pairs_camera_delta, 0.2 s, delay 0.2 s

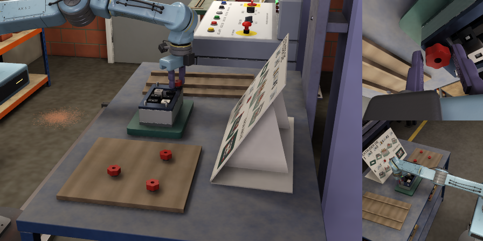R -1 -126 1478, 0 90 43, -63 33 -70, 37. Base. Camera 615, 0 -90 -43

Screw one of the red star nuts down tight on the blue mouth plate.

position x=-15 y=-2 z=+3 rotation rx=+0.3 ry=-43.6 rz=-21.1 grip=+1
